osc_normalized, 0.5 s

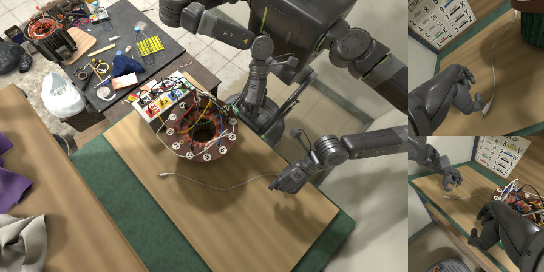R 303 153 153, -12 32 -94, 94 34 0, 14, tips 18 27 107, 17 67 108, 6 43 74, -10 40 66, -22 39 60. L 418 364 68, 3 -11 -99, -100 -3 -3, 15, tips 18 -26 107, 17 -68 108, 7 -43 74, -10 -40 66, -21 -39 60. Base. Camera 687 294 832, -23 -29 -93, -74 67 -2

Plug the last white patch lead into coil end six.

[0.000, 0.000, 0.000, 0.000, 0.000, 0.000, 0.71, 0.000, 0.000, 0.000, 0.000, 0.000, 0.000, 0.000, 0.000, 0.000, 0.000, 0.000, 0.000, 0.000, 0.000, 0.000, 0.157, -0.040, 0.017, 0.045, -0.016, -0.546, 0.69, 0.000, 0.000, 0.000, 0.000, 0.000, 0.000, 0.000, 0.000, 0.000, 0.000, 0.000, 0.000, 0.000, 0.000, 0.000, 0.000, 0.000, 0.000]
